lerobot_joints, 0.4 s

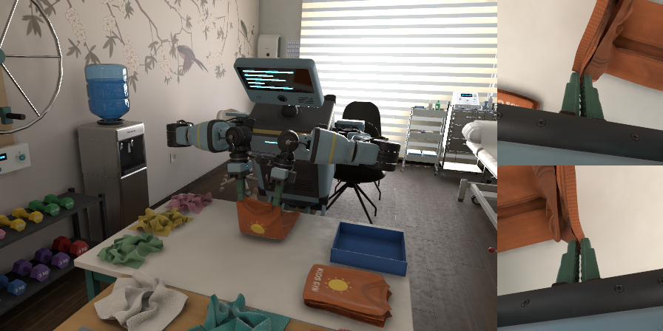R joints 125 27 -84 104 90 -88 -13, 504 -58 966, 14 12 -98, 99 -1 14, 5. L joints 125 28 -85 104 90 -89 -13, 506 68 966, 14 -11 -98, -99 -2 -14, 4. Torso joints 369. Base. Camera 1580 369 1420, -90 -34 -28, -36 93 2
{"right_j1.pos": 125.2, "right_j2.pos": 26.5, "right_j3.pos": -84.4, "right_j4.pos": 103.6, "right_j5.pos": 90.3, "right_j6.pos": -88.3, "right_j7.pos": -12.6, "right_grip.pos": 4, "left_j1.pos": 125.3, "left_j2.pos": 27.7, "left_j3.pos": -84.5, "left_j4.pos": 103.8, "left_j5.pos": 90.3, "left_j6.pos": -88.7, "left_j7.pos": -13.1, "left_grip.pos": 3, "t1.pos": 369.5, "forward.pos": 0.0, "left.pos": 0.0, "turn_left.pos": 0.0}

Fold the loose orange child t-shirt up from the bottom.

{"right_j1.pos": 125.3, "right_j2.pos": 26.5, "right_j3.pos": -84.4, "right_j4.pos": 103.7, "right_j5.pos": 90.3, "right_j6.pos": -88.4, "right_j7.pos": -12.4, "right_grip.pos": 4, "left_j1.pos": 125.3, "left_j2.pos": 27.7, "left_j3.pos": -84.5, "left_j4.pos": 104.0, "left_j5.pos": 90.3, "left_j6.pos": -88.7, "left_j7.pos": -13.0, "left_grip.pos": 0, "t1.pos": 369.5, "forward.pos": -62.3, "left.pos": 0.0, "turn_left.pos": 0.0}
